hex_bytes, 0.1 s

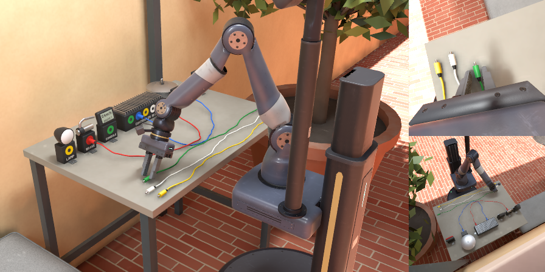R -179 863 1371, -29 88 -38, -80 0 59, 26. Base. Camera 886, 0 46 89, 100 -1 0

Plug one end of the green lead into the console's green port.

7E2806826800800800C3A800800800
